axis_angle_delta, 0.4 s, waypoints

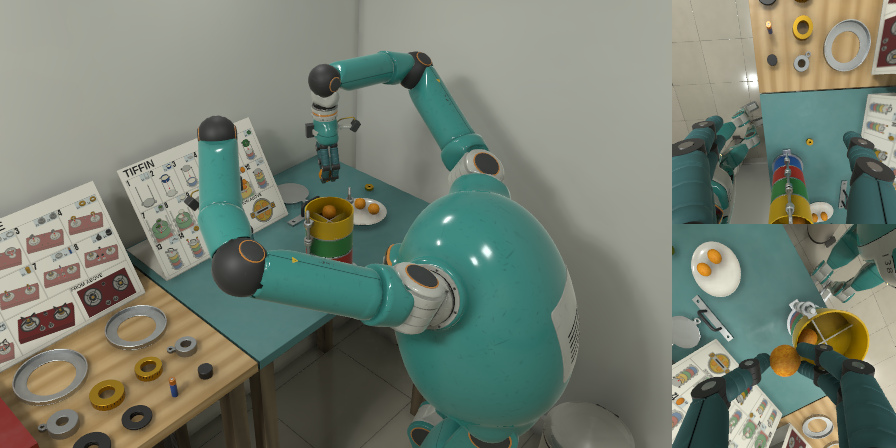R 405 -145 1136, 0 -1 -100, -64 77 -1, 27, tips 0 -23 146, 12 21 146, -12 22 147. L 464 203 1149, 1 0 -100, 90 -43 1, 126, tips 0 75 146, 12 -74 147, -12 -74 147. Base. Camera -192 1120 1945, 34 -75 -57, -91 -41 0

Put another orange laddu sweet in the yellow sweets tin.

right position: -1.2 6.9 -4.5; rotation: 0.35 0.30 0.89 0.8; gripper: 1.3; thumb: 0.0 0.5 -0.1; index: 0.0 -0.2 -0.1; middle: 0.0 -0.5 -0.1
left position: 0.0 0.0 -0.1; rotation: 0.47 0.57 -0.67 0.8; thumb: 0.0 -0.1 0.1; index: 0.0 0.1 0.0; middle: 0.0 0.0 0.0
base: 0.0 0.0 0.0
